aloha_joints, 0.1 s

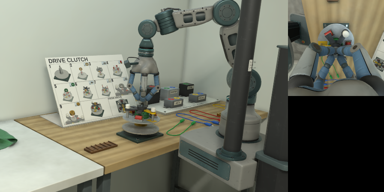R joints 47 -100 14 99 0 67 85, 398 182 980, 0 0 -100, 85 -53 0, 16, tips 0 -18 156, 17 0 156, 0 18 156, -18 0 156. Torso joints 563. Base. Camera -763 976 1315, 80 -55 -23, -55 -83 7
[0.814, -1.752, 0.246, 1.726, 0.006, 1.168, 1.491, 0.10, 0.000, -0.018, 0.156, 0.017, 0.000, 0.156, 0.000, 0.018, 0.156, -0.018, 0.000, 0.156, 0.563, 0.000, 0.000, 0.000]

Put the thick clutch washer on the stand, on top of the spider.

[0.819, -1.756, 0.259, 1.745, 0.006, 1.136, 1.491, 0.01, 0.000, -0.009, 0.151, 0.003, 0.000, 0.149, 0.000, 0.003, 0.148, -0.004, 0.000, 0.148, 0.563, 0.000, 0.000, 0.000]
